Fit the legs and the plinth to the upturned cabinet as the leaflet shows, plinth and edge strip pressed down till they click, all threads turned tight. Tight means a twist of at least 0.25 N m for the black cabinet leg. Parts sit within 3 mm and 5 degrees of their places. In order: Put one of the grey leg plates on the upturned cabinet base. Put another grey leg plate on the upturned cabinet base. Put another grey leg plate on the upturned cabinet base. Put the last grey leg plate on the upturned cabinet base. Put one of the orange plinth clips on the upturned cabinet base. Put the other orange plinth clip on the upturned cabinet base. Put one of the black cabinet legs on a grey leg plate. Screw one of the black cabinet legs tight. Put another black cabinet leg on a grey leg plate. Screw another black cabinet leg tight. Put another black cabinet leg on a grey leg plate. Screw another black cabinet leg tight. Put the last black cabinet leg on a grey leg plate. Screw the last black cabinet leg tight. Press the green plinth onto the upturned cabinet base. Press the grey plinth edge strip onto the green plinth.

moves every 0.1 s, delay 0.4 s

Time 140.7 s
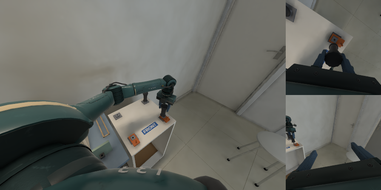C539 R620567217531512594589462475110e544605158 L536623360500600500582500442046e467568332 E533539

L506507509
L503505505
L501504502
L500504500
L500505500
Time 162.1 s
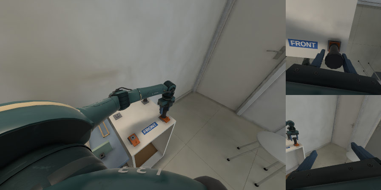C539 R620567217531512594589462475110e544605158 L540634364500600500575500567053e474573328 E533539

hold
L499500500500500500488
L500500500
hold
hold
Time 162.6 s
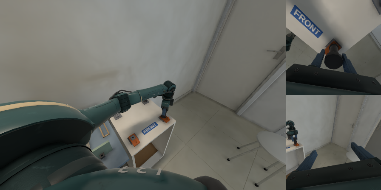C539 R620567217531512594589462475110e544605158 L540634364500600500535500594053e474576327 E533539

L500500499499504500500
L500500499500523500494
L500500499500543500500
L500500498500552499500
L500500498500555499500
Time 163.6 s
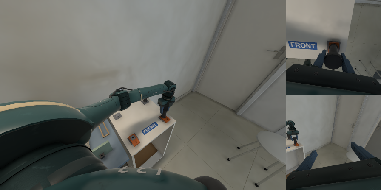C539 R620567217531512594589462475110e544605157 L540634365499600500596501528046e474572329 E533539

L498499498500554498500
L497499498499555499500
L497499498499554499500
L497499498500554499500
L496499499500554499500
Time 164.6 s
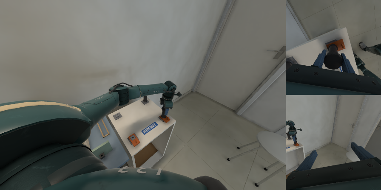C539 R620567217531512594589462475110e544605158 L540634364500600500484500401046e474567331 E533539

L497499502501555499500
L497499502501554499500
L498499503501554498500
L498499503501554498500
L499499503501555498500
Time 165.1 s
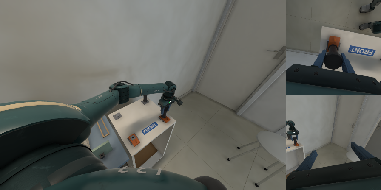C539 R620567217531512594589462475110e544605158 L540635364499600499408499461046e474565332 E533539

L499499503501554498500
L500499502500550498500
L500499502500532498500
hold
hold
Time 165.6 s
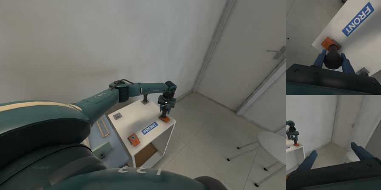C539 R620567217531512594589462475110e544605158 L539635364499600500418499557046e474564333 E533539

hold
L501499501499501499510
L501499501499501499507
L500499501
hold
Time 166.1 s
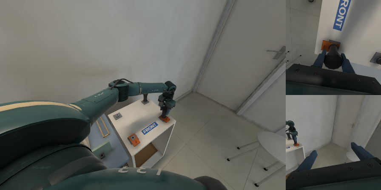C539 R620567217531512594589462475110e544605158 L539635364499600501437499577046e473563333 E533539

L500499500500488500500
L501500500500466500500
L500500500500451500500
L500500500499447501500e500505498
L500500500499447501500
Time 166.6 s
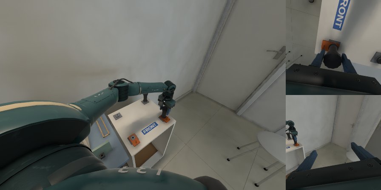C539 R620567217531512594589462475110e544605158 L539634364500600500432500573053e473563333 E533539

L500501499499447501500
L500500500500446500500
L500500500500446501500
L499500500499446501500
L500500500499446500500
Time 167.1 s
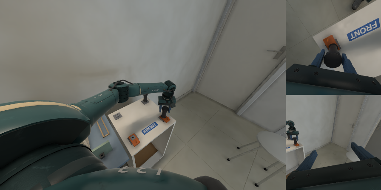C539 R620567217531512594589462475110e544605158 L539634364500600500401500486053e473565332 E533539

L499500500500446501500
L499501500500446501500e500507498
L501501500500447501500
L500500500499446501500
L500500500499446500500
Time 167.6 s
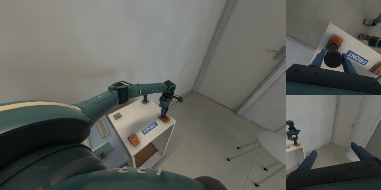C539 R620567217531512594589462475110e544605158 L539634364500600500459500409053e473566332 E533539

L499500500500446500500
L500500500500446501500
L500500500499446501500
L500501500499446501500
L500501500500447501500
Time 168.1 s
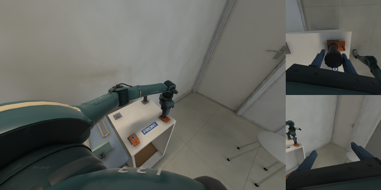C539 R620567217531512594589462475110e544605158 L539634364500600500555500417053e473569331 E533539

L500500500500446501500
L500499499499447501500e501508496
L500500499499447501500
L500501499499446501500
L500500500500446501500
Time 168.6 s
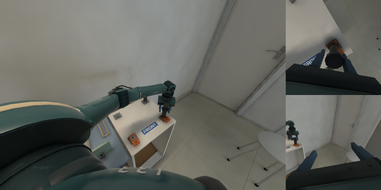C539 R620567217531512594589462475110e544605158 L539634364500600500600500502053e473571330 E533539

L500500500500447501500
L500500500500459501500
L500500500500480501500
L500501500500495500500
hold
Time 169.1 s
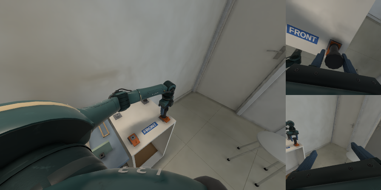C539 R620566217531512594589462475110e544605158 L540634364500600500552500586053e474575328 E533539

L500500500500500500488
hold
hold
hold
L500500499500512500500
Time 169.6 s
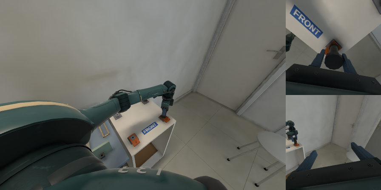C539 R620566217531512594589462475110e544605157 L540634364500600500535500594049e474575327 E533539

L500499499500534499494
L500499499500549499500
L500499498500554499500
L500499498500555499500
L499499498500555499500
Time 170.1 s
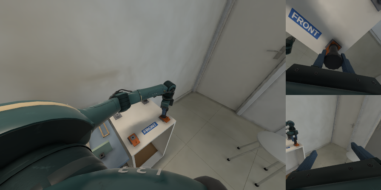C539 R620566217531512594589462475110e544605157 L539634365500600500555500584046e474574328 E533539

L499499498501556498500
L499499497500555498500
L498499497500555498500
L498499497500554498500
L497499498500554498500
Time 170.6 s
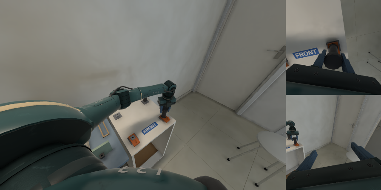C539 R620567217531512594589462475110e544605157 L540634365499600500600501499046e474571329 E533539

L497499498500555499500
L497499498499555499500
L496499499499555499500
L496499499500555499500
L496499500500554499500
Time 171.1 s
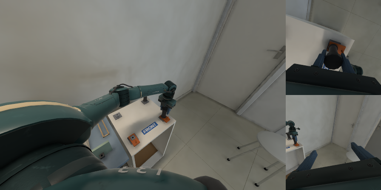C539 R620567217531512594589462475110e544605157 L540634365500600501552501415046e474569330 E533539

L496499500500554500500
L496499501501554500500
L496499501501554500500
L497499502501554499500
L497499502501554499500
